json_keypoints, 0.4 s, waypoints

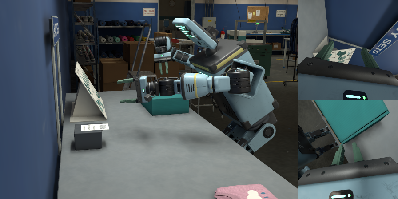R 370 -216 190, -1 40 -91, 94 -31 -14, 25. L 722 338 199, 93 -35 -12, 13 0 99, 80. Base. Camera 910 1751 515, -21 -95 -24, -98 22 0
{"right": {"points": [370.6, -264.5, 299.3, 348.8, -209.0, 192.7, 391.1, -222.8, 186.4]}, "left": {"points": [610.7, 380.0, 213.3, 728.8, 338.3, 248.4, 716.0, 338.5, 149.2]}, "base": [0.0, 0.0, 0.000]}

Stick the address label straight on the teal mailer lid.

{"right": {"points": [370.5, -264.5, 299.1, 348.7, -209.0, 192.5, 391.0, -222.8, 186.2]}, "left": {"points": [600.8, 449.9, 176.5, 729.1, 448.0, 197.0, 705.7, 448.9, 99.8]}, "base": [-0.2, -0.2, 0.000]}
